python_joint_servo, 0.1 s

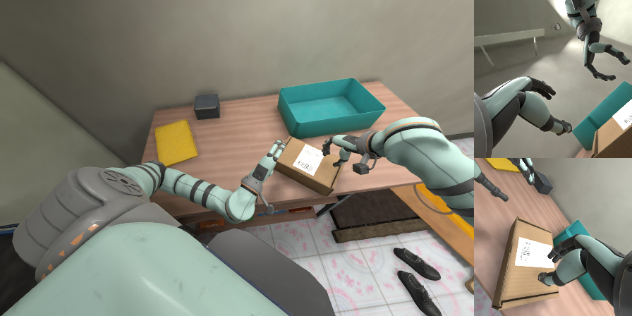R joints 62 40 -49 105 82 -81 40, 495 -29 942, 0 0 -100, 62 79 0, 32, tips 13 16 105, 18 60 105, 4 61 106. L joints 24 43 -68 130 -48 -93 116, 414 115 958, 93 -2 -36, -35 6 -93, 60, tips 12 -3 105, 18 -75 105, 4 -76 106. Torso joints 250. Base. Head 33 50. Camera 118 43 1364, 45 35 -82, 54 -84 -7
right.servo_j([1.082, 0.692, -0.855, 1.838, 1.435, -1.421, 0.705])
right.gripper.move(0.032)
right.move_thumb(0.013, 0.016, 0.105)
right.move_index(0.018, 0.060, 0.105)
right.move_middle(0.004, 0.061, 0.106)
left.servo_j([0.426, 0.754, -1.195, 2.267, -0.832, -1.620, 2.020])
left.gripper.move(0.060)
left.move_thumb(0.012, -0.003, 0.105)
left.move_index(0.018, -0.075, 0.105)
left.move_middle(0.004, -0.076, 0.106)
torso.move(0.250)
base.move(0.000, 0.000, 0.000)
head.move(0.578, 0.868)

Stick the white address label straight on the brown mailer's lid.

right.servo_j([1.096, 0.601, -0.878, 1.710, 1.377, -1.374, 0.647])
right.gripper.move(0.026)
right.move_thumb(0.013, 0.019, 0.105)
right.move_index(0.018, 0.058, 0.105)
right.move_middle(0.004, 0.058, 0.106)
left.servo_j([0.426, 0.755, -1.195, 2.267, -0.833, -1.620, 2.020])
left.move_index(0.018, -0.076, 0.105)
head.move(0.576, 0.868)
